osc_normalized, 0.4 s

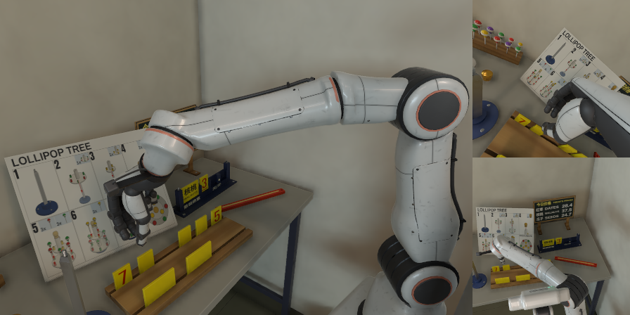R 508 409 122, 0 0 -100, 98 17 0, 21, tips 21 45 177, 34 87 178, 9 87 178, -14 57 94, -31 56 84. Base. Camera -59 599 562, 69 -60 -41, -65 -76 1

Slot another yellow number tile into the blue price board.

[-0.107, 0.265, -0.097, -0.002, 0.003, -0.004, 0.70, 0.000, 0.000, 0.000, 0.000, 0.000, 0.000, 0.000, 0.000, 0.000, 0.000, 0.000, 0.000, 0.000, 0.000, 0.000, 0.000, 0.000, 0.000]
